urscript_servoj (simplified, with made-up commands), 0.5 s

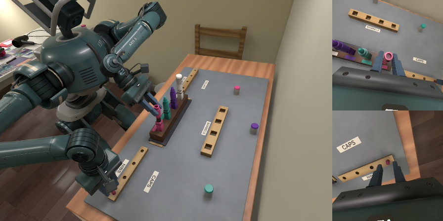R joints 111 70 -111 104 -83 88 42, 430 -371 65, -1 0 -100, -17 -98 1, 28. L joints 115 -5 -100 95 75 -86 -75, 458 -99 156, 64 6 -77, 8 -100 -1, 23. Torso joints 292. Base. Camera 752 -512 604, -39 63 -67, 89 43 -11
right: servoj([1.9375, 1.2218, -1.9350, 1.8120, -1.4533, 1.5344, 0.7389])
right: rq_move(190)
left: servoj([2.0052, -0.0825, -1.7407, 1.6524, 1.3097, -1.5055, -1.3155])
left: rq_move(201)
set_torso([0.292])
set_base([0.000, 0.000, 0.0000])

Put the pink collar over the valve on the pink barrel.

right: servoj([1.9172, 1.2257, -1.9416, 1.8188, -1.4675, 1.5107, 0.7420])
right: rq_move(202)
left: servoj([1.9911, -0.0862, -1.7542, 1.6592, 1.2939, -1.4984, -1.3000])
left: rq_move(225)
set_base([0.000, 0.000, -0.0001])
